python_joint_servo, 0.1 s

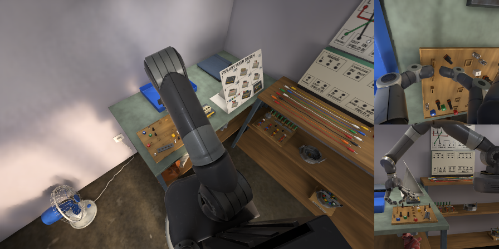R joints -16 51 -16 86 -5 63 140, 646 37 42, -16 -6 -99, -93 -33 17, 9, tips 0 -17 158, 30 124 157, 0 15 160, -30 124 157. Torso joints 770. Camera 21 135 830, 54 -18 -82, -31 -95 0
arm.servo_j([-0.271, 0.897, -0.275, 1.495, -0.087, 1.104, 2.446])
arm.gripper.move(0.009)
arm.move_thumb(0.000, -0.017, 0.158)
arm.move_index(0.030, 0.124, 0.157)
arm.move_middle(0.000, 0.015, 0.160)
arm.move_ring(-0.030, 0.124, 0.157)
torso.move(0.770)

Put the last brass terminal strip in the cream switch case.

arm.servo_j([-0.269, 0.911, -0.273, 1.492, -0.078, 1.088, 2.448])
arm.move_ring(-0.030, 0.125, 0.157)
